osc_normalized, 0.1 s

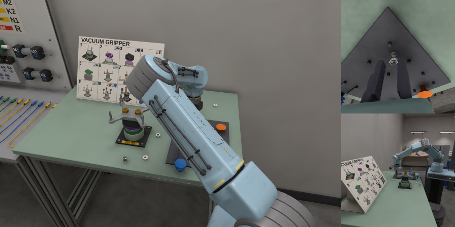R 407 -440 40, 0 0 -100, -23 -97 0, 23. Base. Camera 149 261 651, 35 -70 -62, -89 -46 2

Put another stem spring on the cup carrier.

[-0.001, 0.001, -0.025, 0.000, 0.000, 0.000, 0.37, 0.000, 0.000, 0.000]
